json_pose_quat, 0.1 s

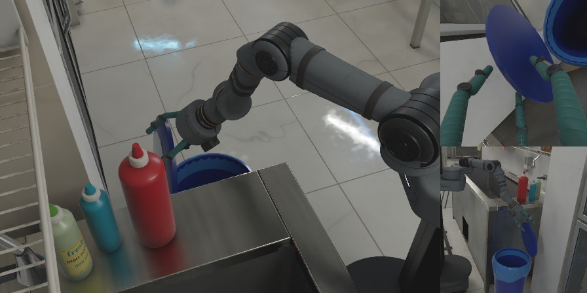R 661 -251 816, 65 -23 -73, -75 -35 -56, 94. Base. Camera 502 726 1845, 0 -69 -73, -100 5 -5
{"arm": {"position": [0.661, -0.251, 0.816], "rotation": [0.111, -0.742, 0.559, -0.353], "gripper": 0.094}, "base": [0.000, 0.000, 0.000]}

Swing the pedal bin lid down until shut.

{"arm": {"position": [0.647, -0.254, 0.814], "rotation": [0.115, -0.732, 0.571, -0.354], "gripper": 0.088}}
